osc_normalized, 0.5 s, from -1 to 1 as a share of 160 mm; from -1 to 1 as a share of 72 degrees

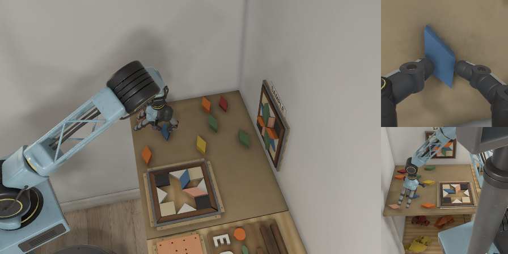R 695 251 39, 9 9 -99, -73 69 0, 24, tips 0 -25 176, 30 122 159, 0 22 178, -30 125 157. Base. Camera 255 -829 1376, 31 58 -76, 86 -51 -4

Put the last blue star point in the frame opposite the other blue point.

[0.000, 0.000, 0.000, 0.000, 0.000, 0.000, 0.98, 0.000, 0.028, 0.000, 0.000, -0.008, 0.008, 0.000, -0.050, 0.002, 0.000, 0.000, 0.000, 0.000, 0.000, 0.000]
